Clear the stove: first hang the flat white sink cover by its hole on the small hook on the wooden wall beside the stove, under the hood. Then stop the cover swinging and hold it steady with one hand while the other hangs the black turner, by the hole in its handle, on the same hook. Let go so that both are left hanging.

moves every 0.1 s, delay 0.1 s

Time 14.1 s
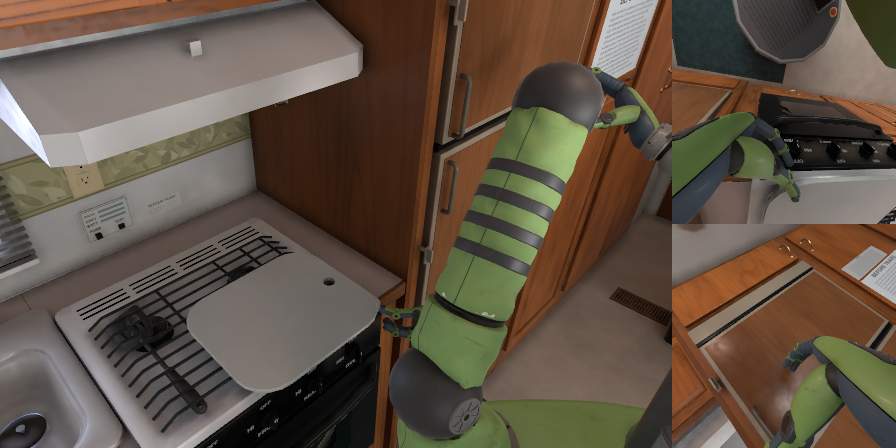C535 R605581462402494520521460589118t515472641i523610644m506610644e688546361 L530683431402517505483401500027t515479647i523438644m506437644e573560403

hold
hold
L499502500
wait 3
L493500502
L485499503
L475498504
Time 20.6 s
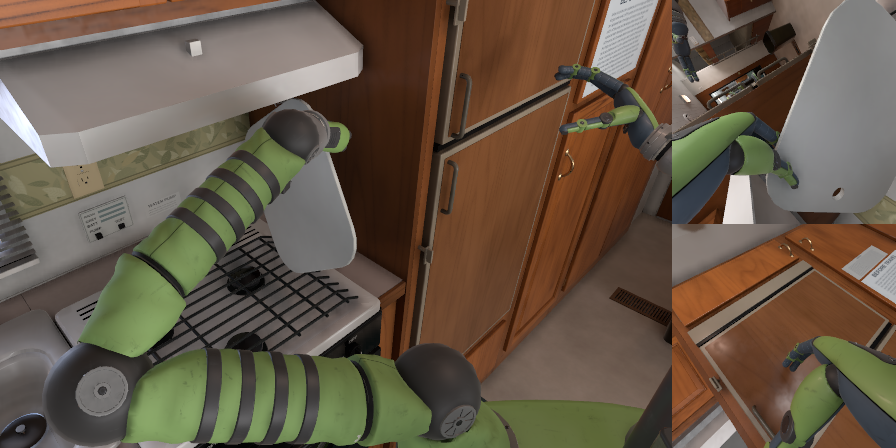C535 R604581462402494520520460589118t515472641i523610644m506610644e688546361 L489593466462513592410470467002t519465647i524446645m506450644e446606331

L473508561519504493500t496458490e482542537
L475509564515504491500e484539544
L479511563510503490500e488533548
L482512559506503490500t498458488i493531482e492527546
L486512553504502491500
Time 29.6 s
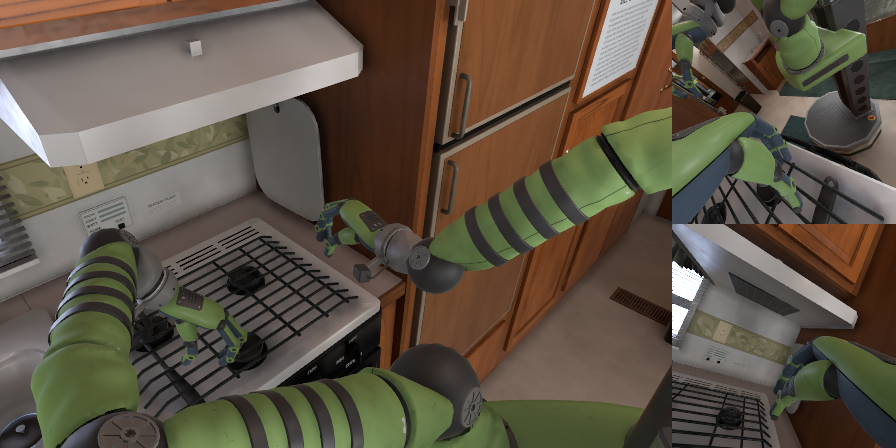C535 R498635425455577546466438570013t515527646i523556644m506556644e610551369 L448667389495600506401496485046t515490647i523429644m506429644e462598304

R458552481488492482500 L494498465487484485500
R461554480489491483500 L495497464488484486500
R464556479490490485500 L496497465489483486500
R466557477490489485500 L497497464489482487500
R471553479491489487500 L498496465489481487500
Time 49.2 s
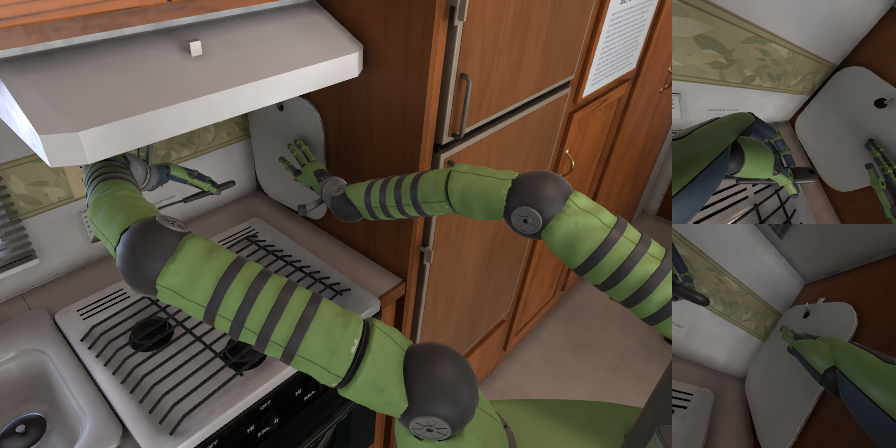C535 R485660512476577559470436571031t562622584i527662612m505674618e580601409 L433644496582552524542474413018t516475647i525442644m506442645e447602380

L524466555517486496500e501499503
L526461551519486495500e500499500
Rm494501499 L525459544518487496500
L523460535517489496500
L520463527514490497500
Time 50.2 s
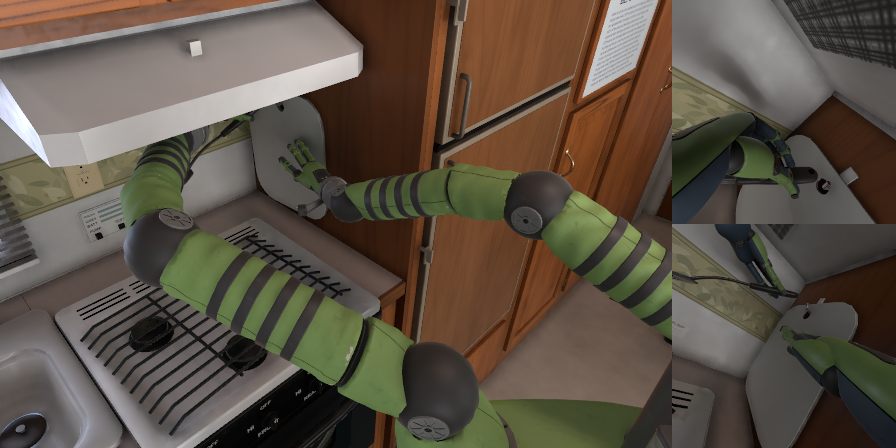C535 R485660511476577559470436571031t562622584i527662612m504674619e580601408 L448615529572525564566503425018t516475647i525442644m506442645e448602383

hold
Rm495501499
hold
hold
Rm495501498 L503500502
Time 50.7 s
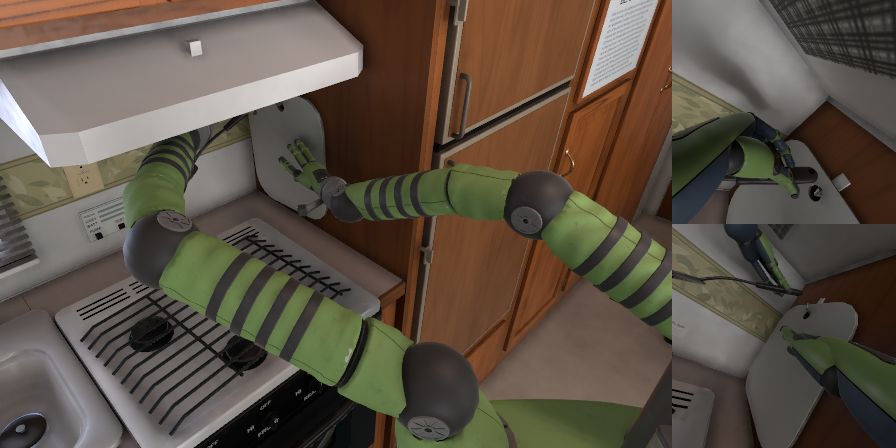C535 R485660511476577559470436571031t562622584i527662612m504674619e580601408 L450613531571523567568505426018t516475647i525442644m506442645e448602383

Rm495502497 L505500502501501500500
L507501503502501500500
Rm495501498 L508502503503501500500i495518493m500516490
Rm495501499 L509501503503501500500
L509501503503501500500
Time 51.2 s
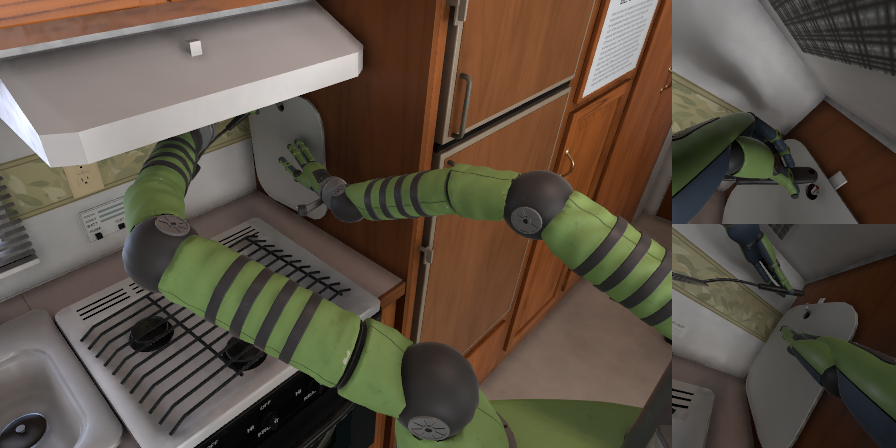C535 R485660511476577559470436571031t562622584i527662613m504674618e580601408 L451613531572521567567506426019t516475647i523442644m507442645e447604383

L509501503503501501500
Rm495501498 L509501503503500501500
L509502503503500500500
L509501503503501500500
Rm496501498 L508501504
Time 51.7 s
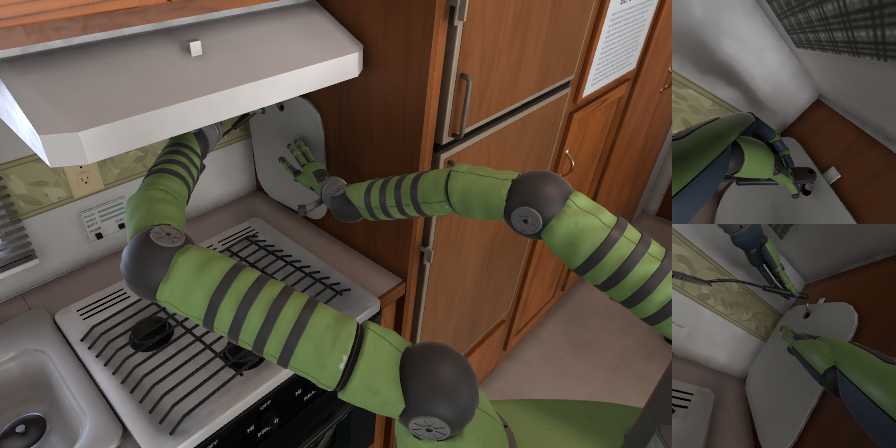C535 R485660511476577559470436571031t562622584i527662613m504674618e580601408 L455613532572518567566510426019t517476647i523441644m507442644e445608383

Rm496501499 L507502505t501470497
L507502506
L507504506
L506505505
L505506505
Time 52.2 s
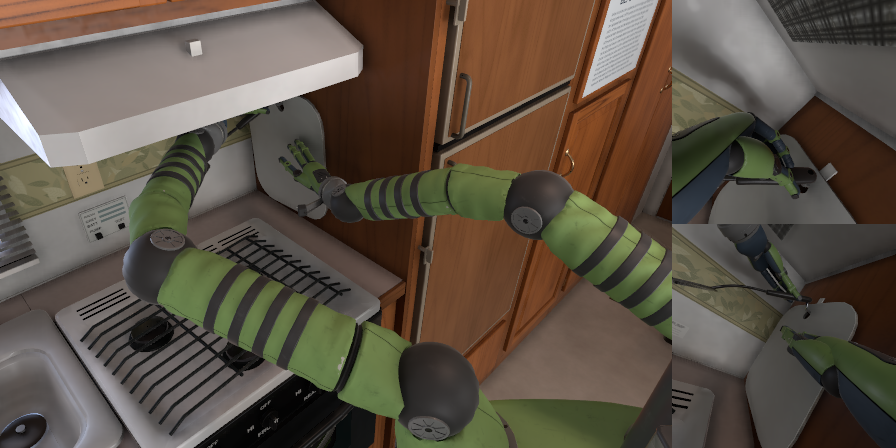C535 R485660511476577559470436571031t562622584i527662613m504674619e580601408 L457613533573517567566511425019t516476647i523441644m507442644e445610384

L504507504
L504507504
L504508503
L504508503
Rm496500499 L504508503501500500500t501470497i497518494
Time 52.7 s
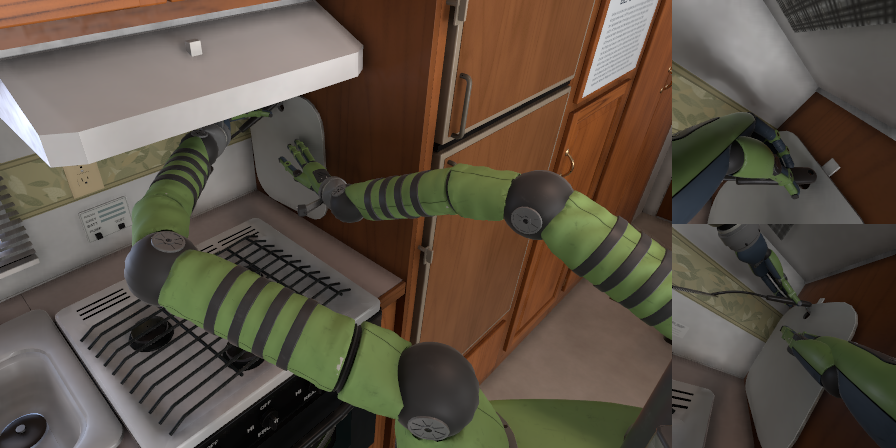C535 R485660511476577559470436571031t562622584i527662612m504674619e580601408 L458616534573517567566511425019t516476647i523441644m507442644e445612385

L503508504501500499500
L503507503502500498500
L503507503503500496500
Rm496500500 L503507503504500496500
Rm496499501 L503506503504500496500
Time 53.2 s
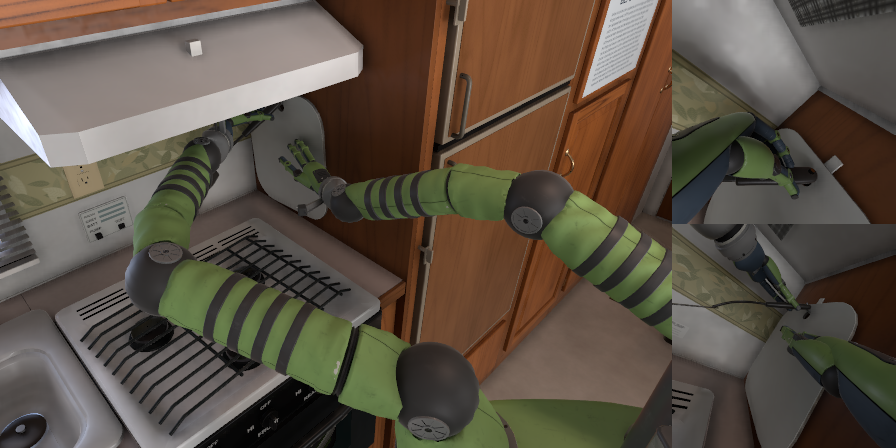C535 R485660511476577559470436571031t562622584i527662612m504674618e580601408 L459618535573513567566511426019t515476647i523441645m507442644e443617385

L502505503
R501501501500500500500 L501501501500500500500
L501500501
Rm496499502
hold
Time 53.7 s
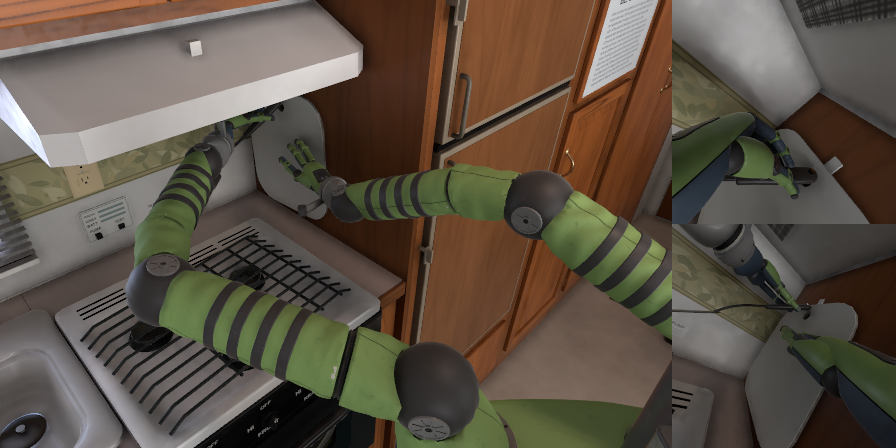C535 R485660512476576560469436570031t562622584i527662612m503673619e580601408 L459618535573509567566511426019t515476647i523441645m507442644e442623385

Rm497500501 L502501502499500501500
Rm497500500
Rm498501499 Lt501472497i497517493m499515491
Rm498500500 Lt500486500i499508497m500508496
Rm498501498 Lt501500500i500500501m501500500
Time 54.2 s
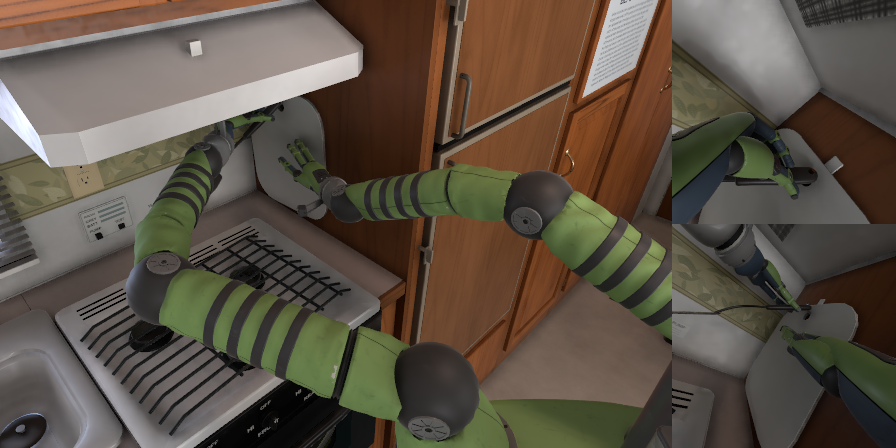C535 R485660511476577560470436570031t562622584i527662613m503674619e580601408 L459618535573510567566511426019t515476647i523442645m506442644e443622385

Rm499502498 Lt500501500i500499500m501499500
L501500501t500501500i499498500m500498499
Rm499500499 Lt500501500i499498499m500499499
Rm499500500 Lt500502500i500496500m500497499
Rm499499500 Lt500510500i500491500m500490499
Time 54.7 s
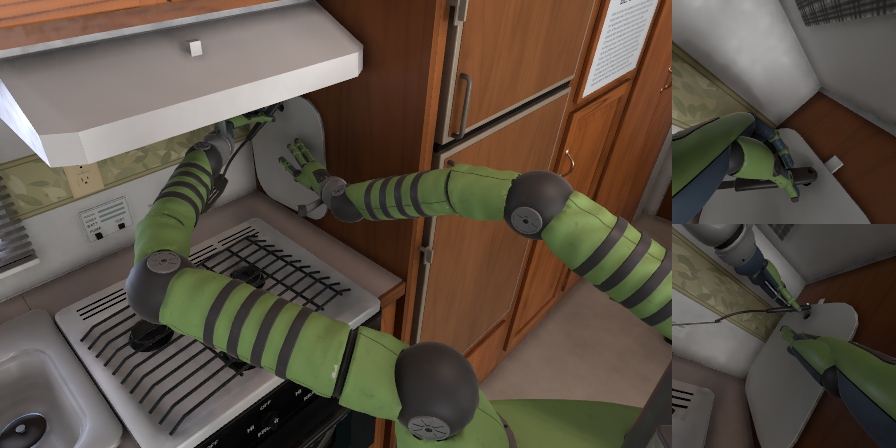C535 R485660511476577560470436570031t562622584i527662612m503674619e580601408 L459618535573510567566511426025t515479647i523439644m507438645e443621385

Rm499501498 Lt500516499i500487500m499486499
Rm499501497 Lt500513499i500489499m499489500
Rm500502496 Lt500506499i500494499m499495500
Rm500503495
Rm500503494 Lt500499500
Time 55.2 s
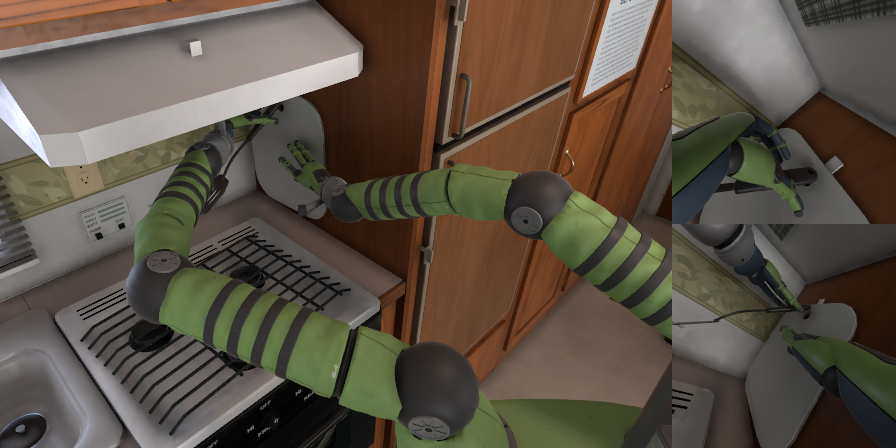C535 R485660511476577560470436570030t562622584i527662612m504671623e580601408 L459618535573510567566511426054t515494646i523425644m506425644e443621385

Rm500504493 L499498499
Rm499504492 L496493496
Rm500503494 L489490485
Rm500500501 L482492471
L475497457
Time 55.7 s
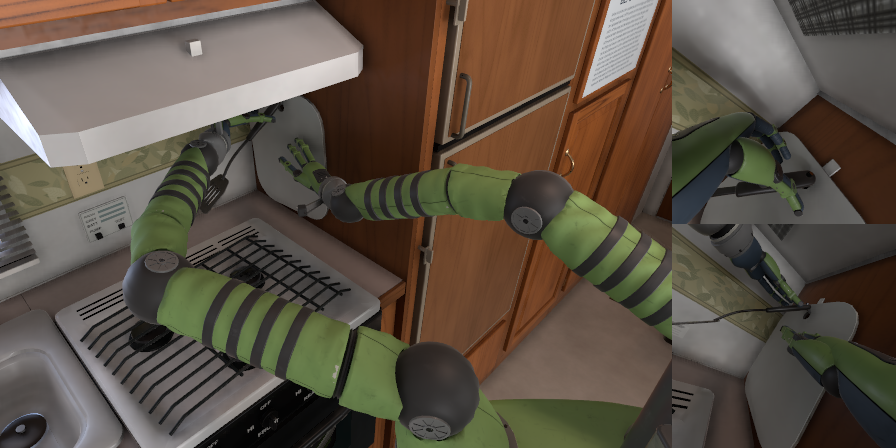C535 R485660512476577560470436571032t562622584i527662613m504676614e580601408 L457616532573510567566511426053t515493646i523425644m506425644e442620384

L472502447
R500501499m500498503 L478504441
R498501494m500499502 L488505438
R497501485 L499504435
R499500474 L508503434
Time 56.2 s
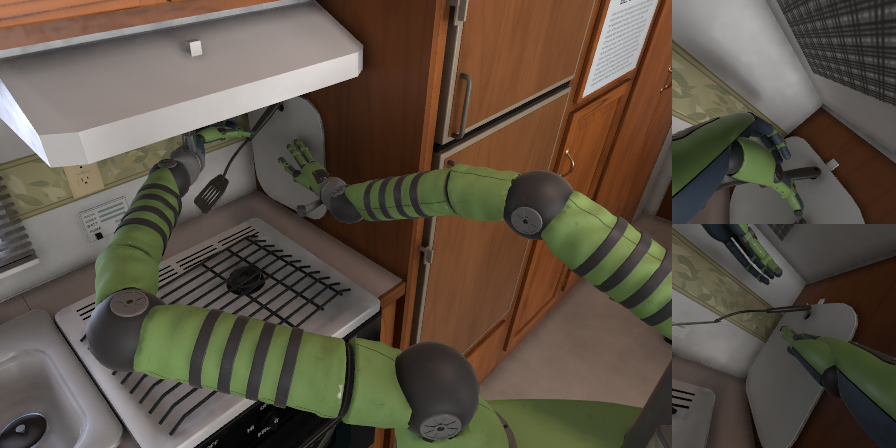C535 R484660510476577560470436571031t562622584i527662612m504674619e579601408 L448617510573510568567511426053t515493646i523425644m506425644e439620363

R506500461 L512503434
R517500449 L515503434
R528499443 L515503434
R538499442 L516503434
R544498444 L515502441
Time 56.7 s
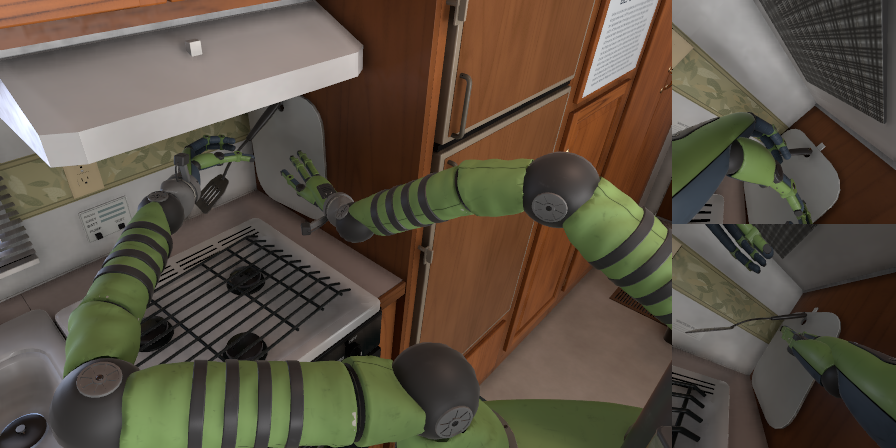C535 R489659492476576560470435570031t562622584i527662612m504674619e581589399 L452618482573510568567511427053t515493646i523425644m506425644e440620336

R548497445 L512502453
R549497446 L508501469
R550497447
R545498454 L503501495
R537498463
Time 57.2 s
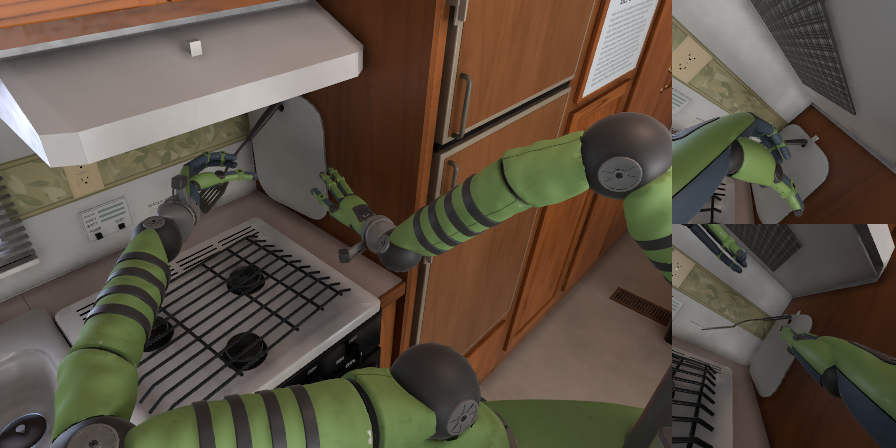C535 R508658470475576560470435570031t562622584i527662612m504674619e591570387 L456618466573510568567511426053t515493646i523425644m506425644e446621318

R525499476
R514500487
hold
hold
R501501501
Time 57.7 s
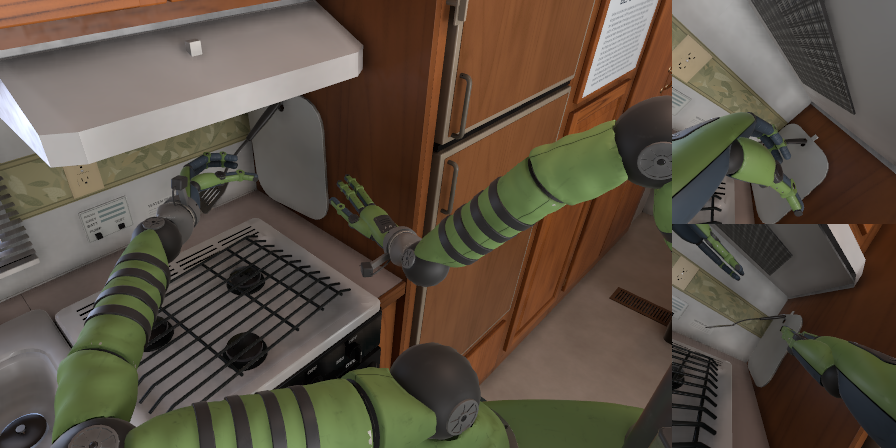C535 R515657461476576560470436570031t562622584i527662612m504674619e596563382 L456618466573510567566511426053t515493646i523425644m506425644e446621318

L501500501
hold
hold
hold
hold
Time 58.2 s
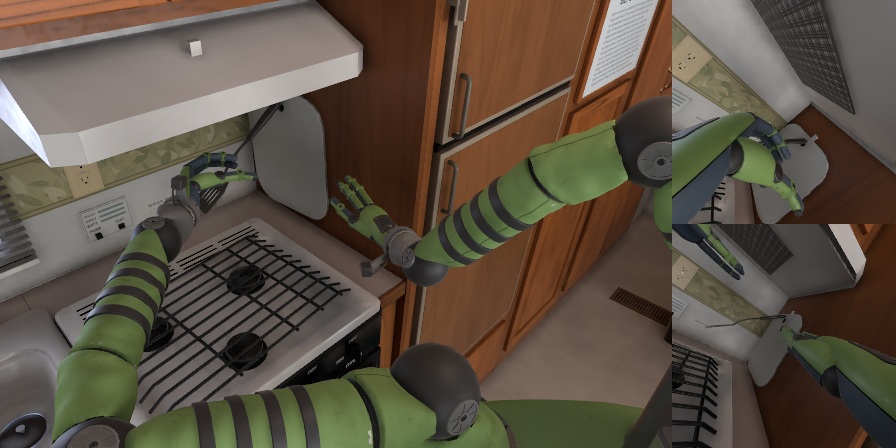C535 R515657461476577560470436571031t562622584i527662612m504674619e596563382 L456618466573510567566511426053t515493646i523425644m506425644e446621317

hold
hold
hold
hold
hold
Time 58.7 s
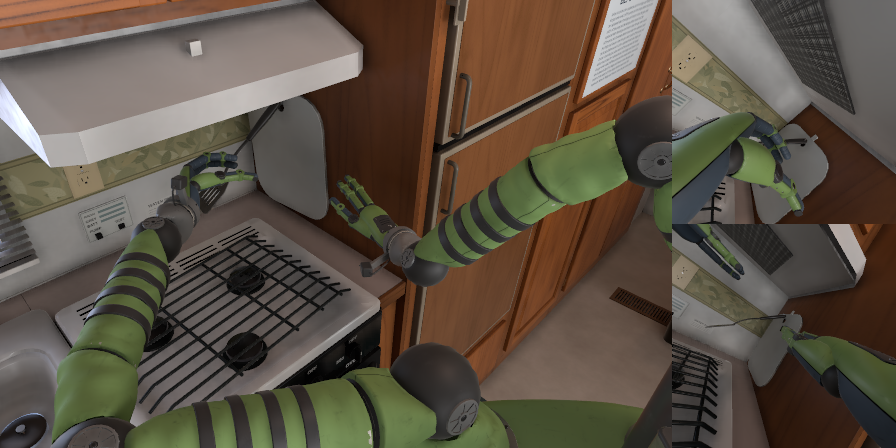C535 R515657461476577560470436571031t562622584i527662612m504674619e596563382 L456618466573510567566511426053t515493646i523425644m506425644e446621317

done
